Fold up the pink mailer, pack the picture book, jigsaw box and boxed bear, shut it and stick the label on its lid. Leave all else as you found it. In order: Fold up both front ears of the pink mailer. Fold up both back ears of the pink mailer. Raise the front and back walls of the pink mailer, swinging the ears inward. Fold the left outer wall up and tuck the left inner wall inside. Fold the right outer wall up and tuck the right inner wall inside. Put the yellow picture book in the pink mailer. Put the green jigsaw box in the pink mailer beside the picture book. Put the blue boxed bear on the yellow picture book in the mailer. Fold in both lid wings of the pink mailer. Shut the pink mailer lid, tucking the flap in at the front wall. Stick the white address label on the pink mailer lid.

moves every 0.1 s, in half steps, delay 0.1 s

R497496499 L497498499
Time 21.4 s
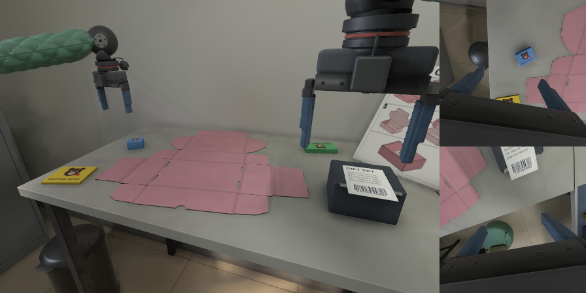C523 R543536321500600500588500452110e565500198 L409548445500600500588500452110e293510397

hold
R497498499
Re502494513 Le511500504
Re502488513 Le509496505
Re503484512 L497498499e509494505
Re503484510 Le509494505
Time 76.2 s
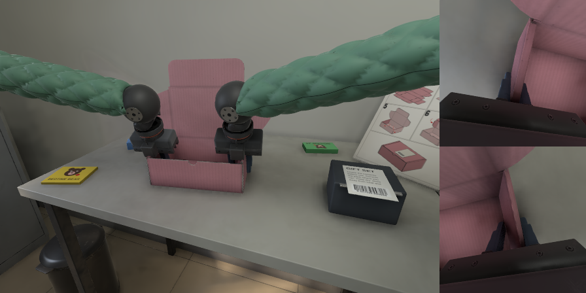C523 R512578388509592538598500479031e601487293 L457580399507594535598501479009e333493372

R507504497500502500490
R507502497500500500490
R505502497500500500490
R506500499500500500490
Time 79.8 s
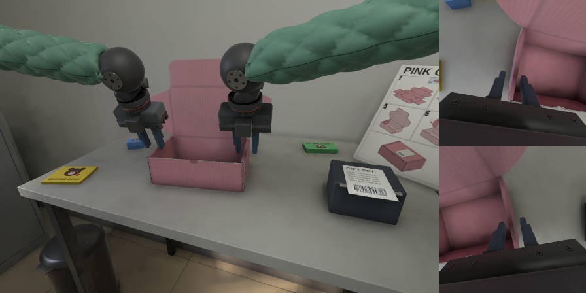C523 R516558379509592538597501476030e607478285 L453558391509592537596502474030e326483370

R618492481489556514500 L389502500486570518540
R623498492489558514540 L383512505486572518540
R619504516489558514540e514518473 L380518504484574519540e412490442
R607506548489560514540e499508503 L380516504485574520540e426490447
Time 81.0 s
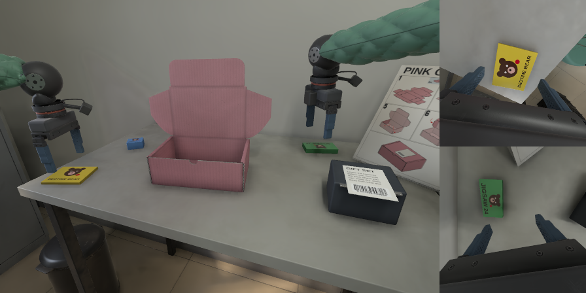C523 R573561414504600504510503401089e605482289 L391571394500600500494500400109e282477340

R545540565495534507500e432544579
R523550533497518504500
R509538509
R503510501502502499500
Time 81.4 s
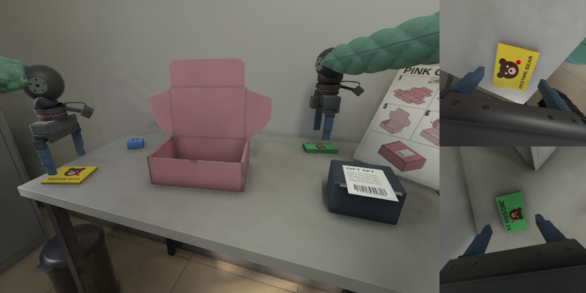C523 R581570426499600499488499401089e595488301 L391572394500600500494500400109e282478340

hold
hold
hold
hold
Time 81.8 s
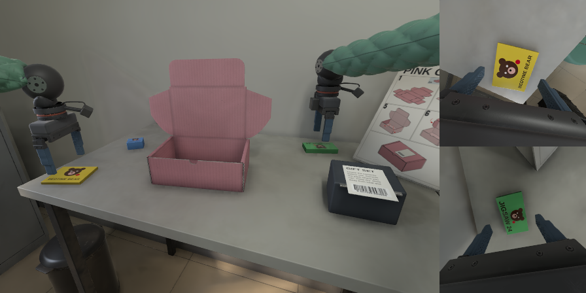C523 R581570427500600500488500401089e594489302 L391572393500600500494500400109e282478340

R503498496 L501498497
R505498496
hold
hold
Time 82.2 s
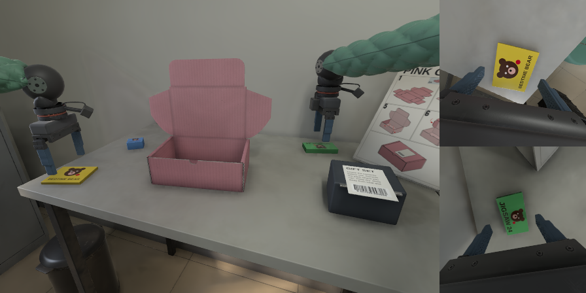C523 R582570427500600500488500401089e594489302 L391572393500600500494500400109e282478340

hold
R502524495 L501520497
R503548492 L500542496
R501558493 L500548496e520516519
R501546497 L501540497e520514519
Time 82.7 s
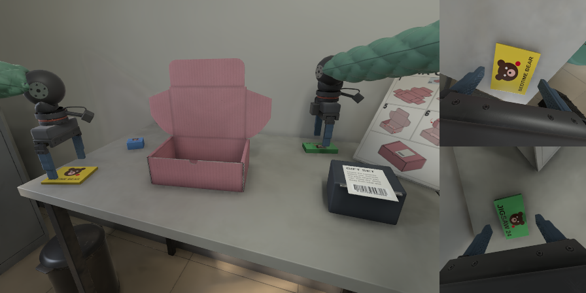C523 R582575426500600499488499401089e594492302 L391577393499600500494500400109e283480341

R501526497 L501522497e517506516
Le512506512
hold
R500500496500500500466 L501500497500500500477
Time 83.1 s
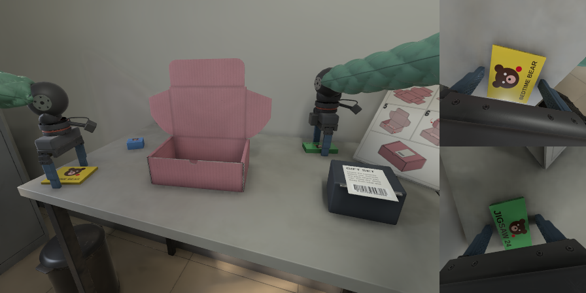C523 R582582426500600500488500401089e593495302 L391582393500600500494500400109e284481342

R499498498
hold
hold
hold
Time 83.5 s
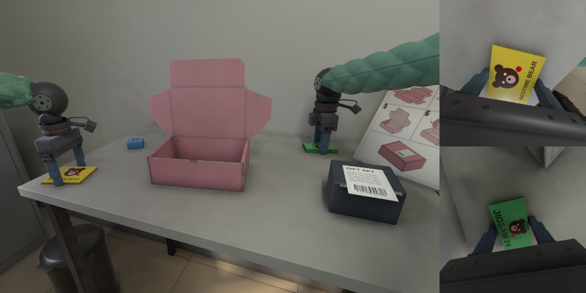C523 R582582426500600500488500401058e593495303 L391582393500600500494500400089e284481342

hold
R501498497502500499497 L499500498500500500496
hold
hold
R501458497 L501458497
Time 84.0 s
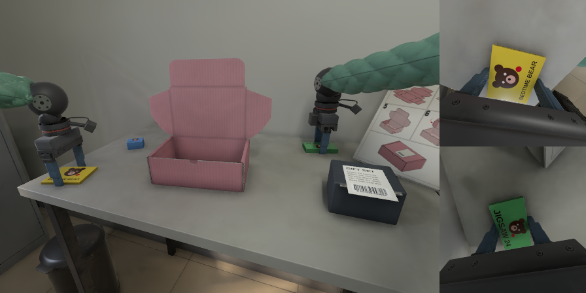C523 R582582426500600500488500401057e593495302 L391582393500600500494500400089e284481342

R499420494500498500500 L505418497500496500500
R492400473500482500500e515458486 L536398496500486500500
R479414446500464500500e528462471 L574406491500474500500
R469444426500446500500e536474459 L606436489501460502500e584476573
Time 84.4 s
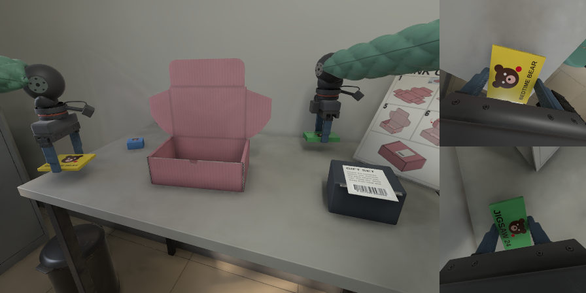C523 R581569424500600500493500400057e597488299 L393569393500600500499500400089e283478341

R460472408498430501500e540488450 L627462492501452502500e600484583
R455486402498424501500e538494446 L636478492500448500500e614492585
R452488401498424501500e537498447 L633480492500448500500e618496579
R451480397500422500500e534494446 L634478487501448497500e619494572
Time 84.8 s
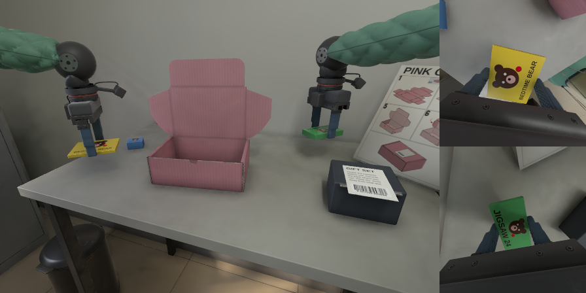C523 R573562406501600500539500408057e607483286 L418560392499600500531500405089e301473356

R452484395498422501500e530500448 L631482486502448499500e625500567
R450482395498422501500e524496453 L634486489502448499500e627502561
R452486399498424501500e523500456 L635496491500448500500e633508556
R459490413498434501500e518502465 L633502490499448498500e633514547
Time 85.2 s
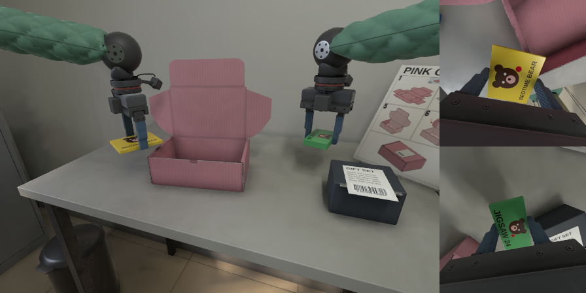C523 R562558385501600501582500443057e615480271 L447557390499600500565501424089e326471369

R465490431498446501500e515502475 L633504490501448497500e634518540
R477492458498468501500 L631504491502448499500e635518533
L626502491502450499500e634514525
L614502492501454497500e619516516
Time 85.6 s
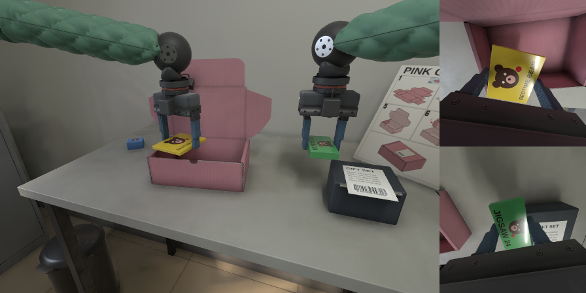C523 R556557371500600500598500478057e619480263 L476558388499600500588501453089e353473378

L591502492501464497500e600514510
L551498496499478498500e560514505
Le528514502
R495496498
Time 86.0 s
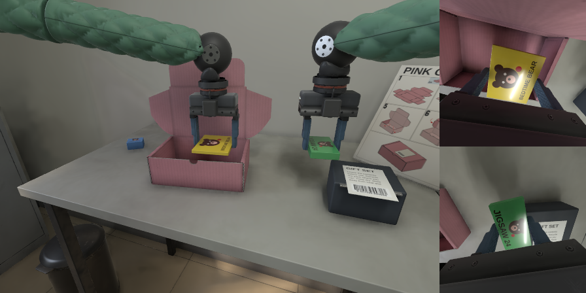C523 R556557371500600500598500479057e619480263 L496559386499600500598501478089e372473380

hold
hold
R499498498
hold
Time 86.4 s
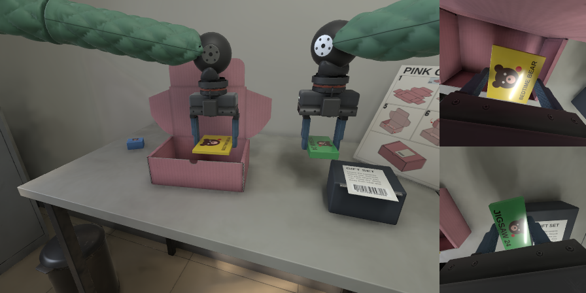C523 R556557371500600500598500479057e619480263 L495559386500600500598500479089e372474380

L495496498
hold
R495494498
L497498499
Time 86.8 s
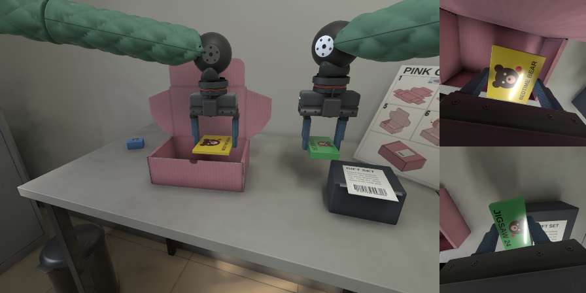C523 R556557370500600500598500479057e619480263 L495559386500600500598500479089e371474380

R497496499
L500514504
L501544517
L499574521e526548503
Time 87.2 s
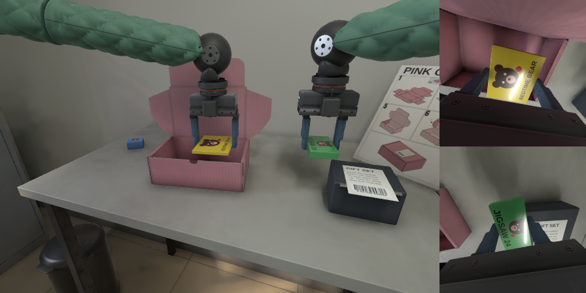C523 R555557371500600500598500479057e619480263 L495560387500600500598500479089e372475380

L497590512
L496584502
L497554499502500499500
L498530496502500499511
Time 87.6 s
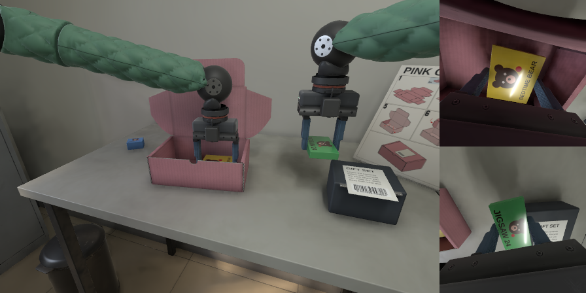C523 R556557371500600500598500479057e619480263 L495578390500600499598500479089e374485380

L498510496
hold
hold
hold
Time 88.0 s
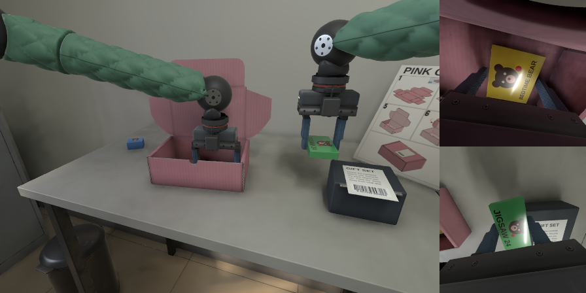C523 R555556370500600500598500479057e619480263 L495581390500600500598500479100e375487380

hold
hold
L499462498e509486500
R491496500 L497420499e503464501
R461496507 L497384499
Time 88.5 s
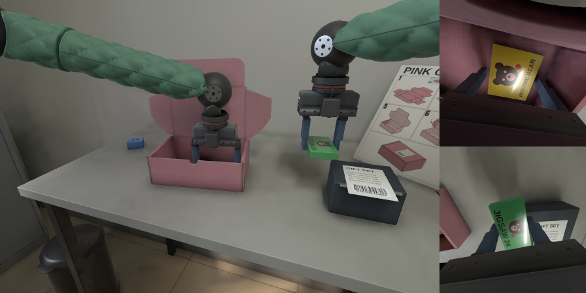C523 R555557371500600500598500479057e619480263 L495576390500600500598500479100e374486380

R425500516 L486382498500498500500e484448499
R396496528e457512582 L444410509500494500500e454454496
R381498530e449508593 L400454514500490500500
R373498532e444504596 L374482518500488500500
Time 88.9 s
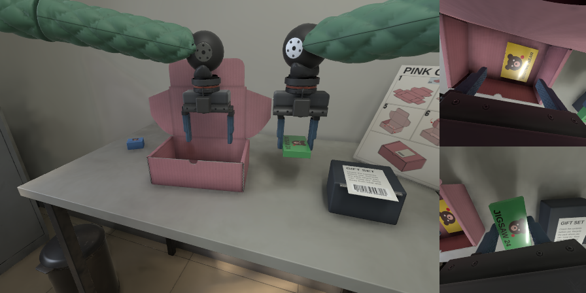C523 R539557375500600500598500479057e615480273 L488557391500600500598500481100e367473379

R372502533e438510596 L367494519500486500500
R377500530e432514595 L371500517498486501500
R377498530e429516592 L373498517498486501500
R375500531e421514593 L370500516501488502500
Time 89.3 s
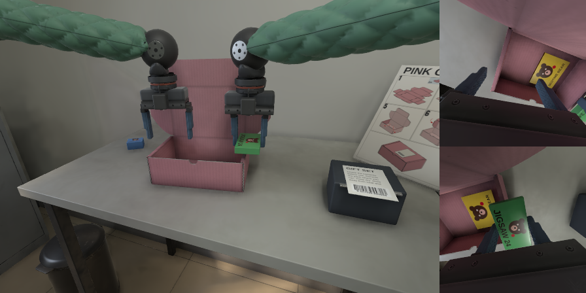C523 R513557382500600500598500479057e603480292 L461556395500600500600500491100e342471375

R377502530e418514588 L372500519501488502500
R373500532e410514590 L371500526500486500500
R380500531e410512581 L380500537500486500485
R395500526 L408504566498486501500
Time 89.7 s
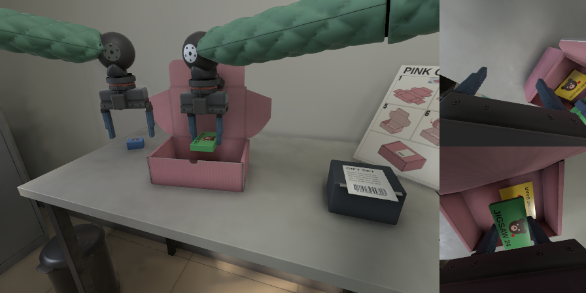C523 R486558389500600500598500479057e586481310 L434557400500600500600500501100e318471366

R416496520 L439498600501484502500
R455502508 L470508618501484502500
L491506624501486502500e551512529
L497506628500488500500e566514535
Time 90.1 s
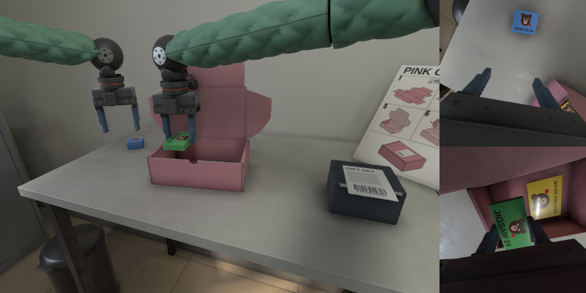C523 R471559393500600500598499478057e573483320 L422558422500600500599500512085e312473363

L496508622502488499500e567518534
L494532585503490501500
L496550548
L501540515
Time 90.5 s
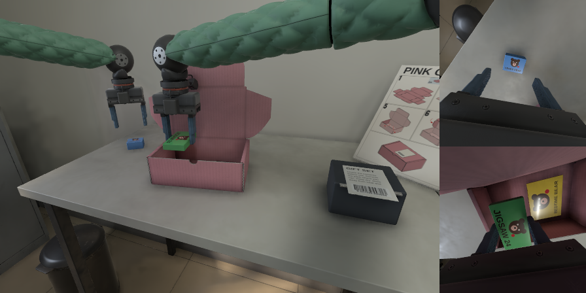C523 R471559393500600500598500479057e573483320 L420563444500600499598500520085e321476368

hold
hold
L503496496
hold
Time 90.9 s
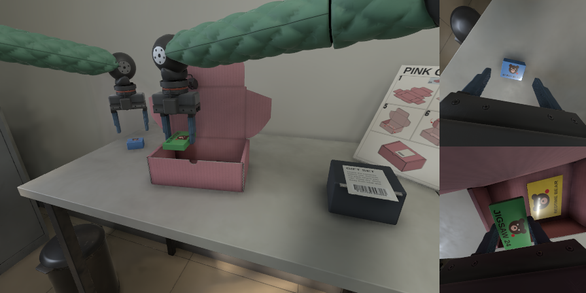C523 R471559393500600500598500479057e573483320 L420567445500600500598500519085e323478369

hold
hold
R502496499 L503496496
hold
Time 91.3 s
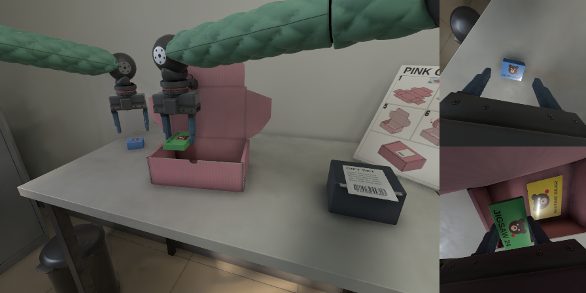C523 R472559393500600500598500479057e573483320 L420567445500600500598500519085e324478369

R503496496
hold
hold
R502530504500498500500
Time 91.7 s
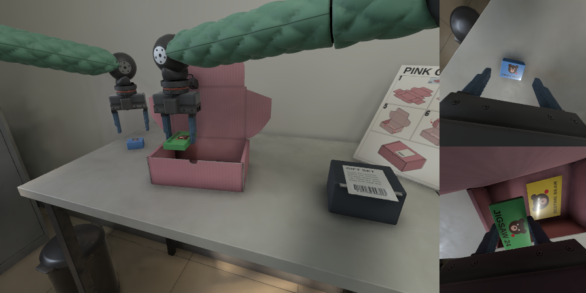C523 R472559393500600500598500479057e574483320 L420567445500600500598500519085e324478369

R503566507e481540511
R504588503
R503588501
R501566497
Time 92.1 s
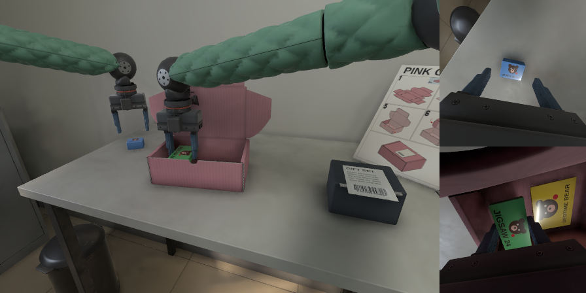C523 R472573394500600499598500480057e572489321 L420567445500600500598500519085e324478369

R501540497503500501512
R501516497
R500504496
R501496497
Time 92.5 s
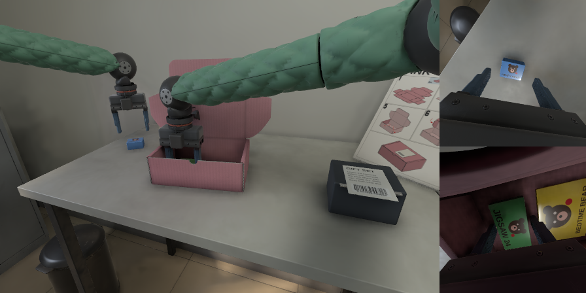C523 R472581395500600500598500480069e571495321 L420567445500600500598500519085e324478369

hold
hold
R501460497e493480508
R501420497
R503388496
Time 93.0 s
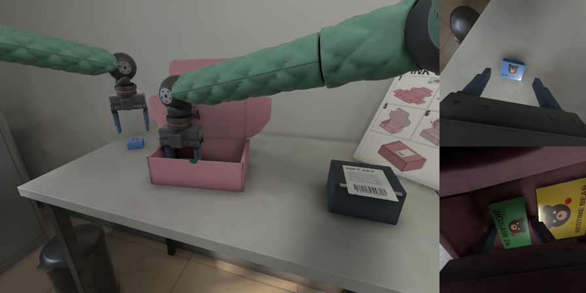C523 R472579394500600500598500480069e571493321 L420567445500600500598500519085e324478369

R510382493500496500467
R543400484507478505500e546462467
R577430472514458511500e582478436
R607452464519446516500e604496408 Le516510506
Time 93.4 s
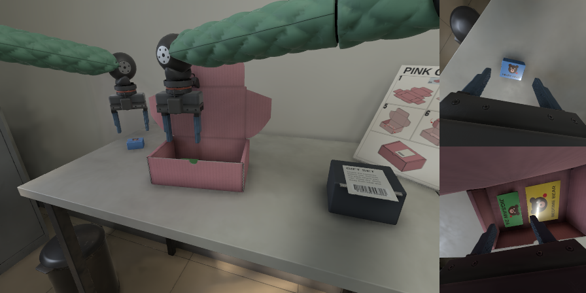C523 R475557393499600502599502486069e577482317 L420567445500600500598500519085e324478369

R613466459520440515500e604512397
R613462463521440516500e599514388
R610470461520440515500e590518386
R610468461520440515500e580522384
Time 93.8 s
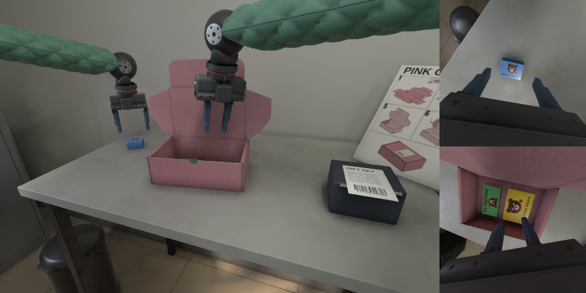C523 R498548386484598514595512528036e601481294 L421567445499600500598500519085e324478369

R611466463523438516500e569524385
R611464471521438516500e556518395
R607464482521438516500
R590452521523436516500
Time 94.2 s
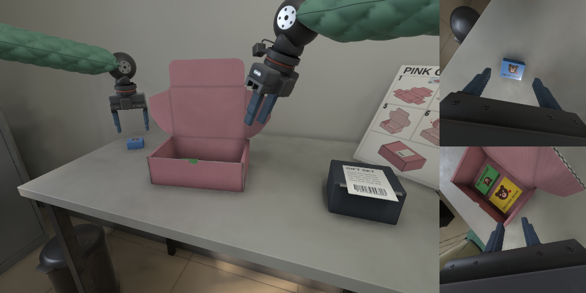C523 R521541378466592517572514569036e617484268 L420567445500600500598500520085e324478369

R571446561523434516500
R550450587523436516500e470522563
R533458593522442514500e458520584
R502490579515464508500e456522583
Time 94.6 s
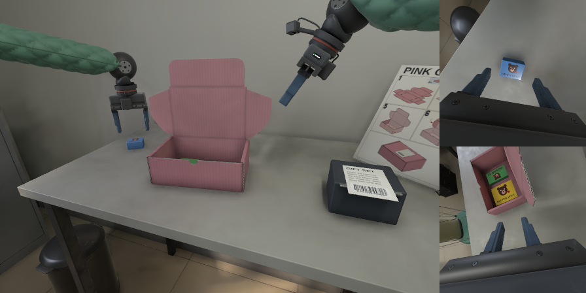C523 R538531389448584511531506595036e618488266 L421567445499600500598501520085e324478369

R478518560e457524576
R475524532502498499500e470516552
Re482510531
hold
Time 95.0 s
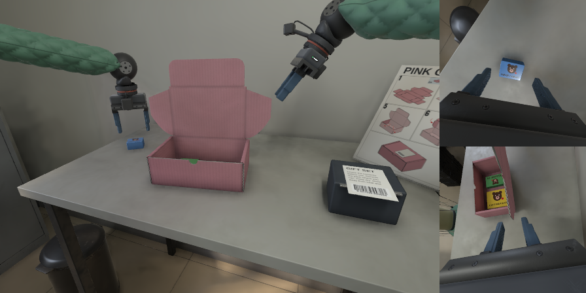C523 R537533402443582507515501599036e612491278 L421567445499600500598500519085e324478369

hold
hold
hold
R497498499
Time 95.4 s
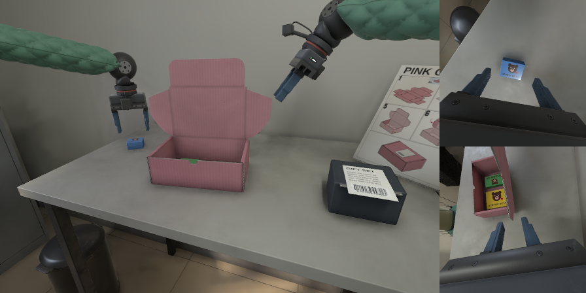C523 R537533402443582508515501599036e611491278 L421567445499600500598500519085e324478369

hold
R496496497
hold
hold
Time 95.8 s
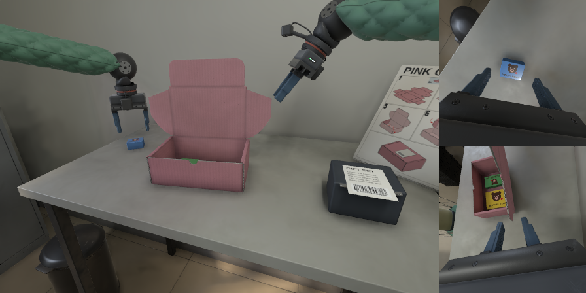C523 R537533402443582508515501599036e611491278 L421567445499600500598500519085e324478369

hold
L496526497499498498500
L496554497
L496566497
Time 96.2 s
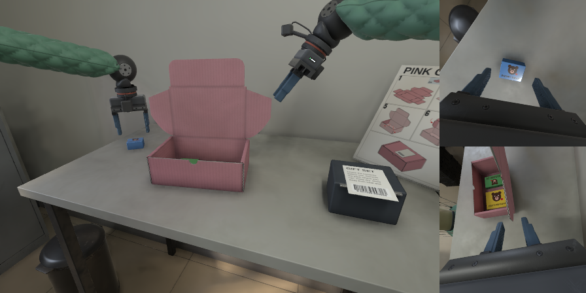C523 R537533402443582508515501599036e611491278 L420571445500600500598500520085e324479369

L499554498
L498532496e525524510
Le522508509
L501496497
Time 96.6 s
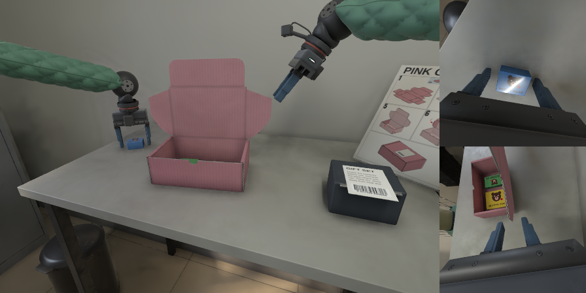C523 R536533402443582508515501599036e611491278 L420581445500600500598500520085e325485369

L501496497500500500466
hold
hold
hold
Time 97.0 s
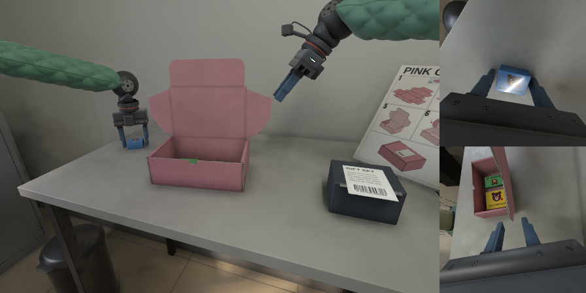C523 R537533402443582508515501599036e611491278 L420581445500600500598500520058e325484369

hold
hold
L499496498500500500497
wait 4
L496496497
hold
hold
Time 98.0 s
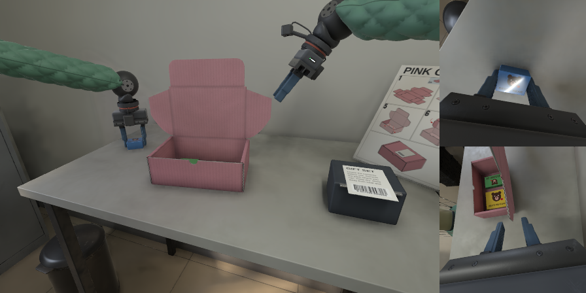C523 R537533402443582508515501599036e611491278 L420581445500600500598500520053e325484369

hold
L499458498
L500420491
Re490506516 L502404463502504499500e487464495
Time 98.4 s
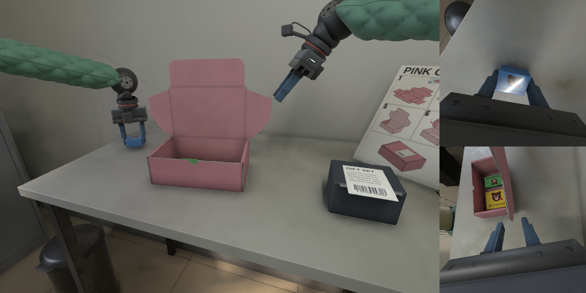C523 R536533402443582508515501599036e611491278 L420576445500600500598500520053e325484369

L505416427500508500500e474466488
L506440397500510500500e471474485
L509466380498512501500e467486482
L510480373498512501500e470496483
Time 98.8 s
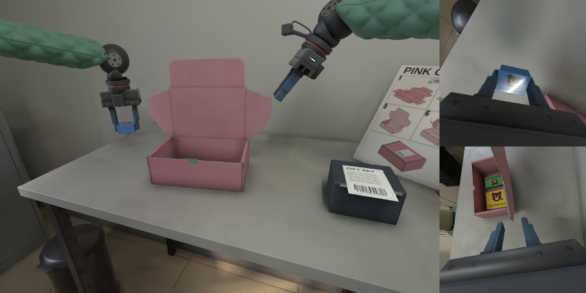C523 R536533402443582508515501599036e611490278 L421561428500600501599500515053e316475365

L518476376500512500500e479494488
L542482384498514501500e506496504
L572486401498516501500e545496525
L601494434498516501500e581502543
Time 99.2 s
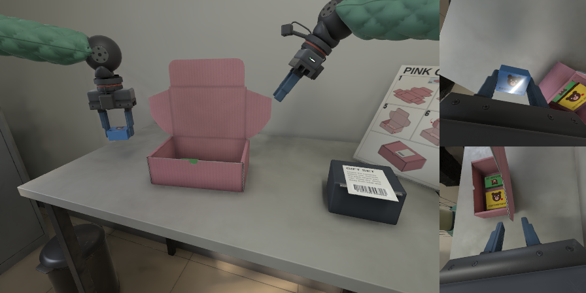C523 R536533402443582508515501599036e611491278 L428557404500600500600500505053e310472362

L622498459497514499500e610506554
L629502474499512498500e623510554
L626502475500512500500e620514547
L627500474500514500500e625512542
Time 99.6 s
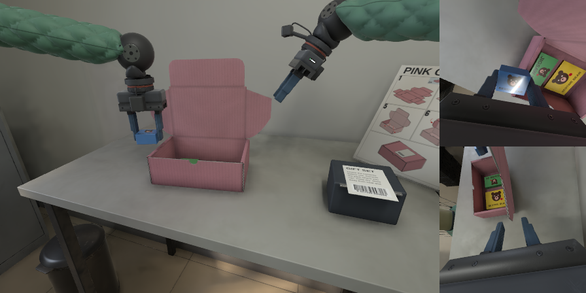C523 R537533403443582508515501599036e611491278 L453557396500600500600500495053e329472370

L624500476500514500500e626514535
L625498478501512497500e629514529
L624500476501512497500e628516523
L606498480502512499500e612516515
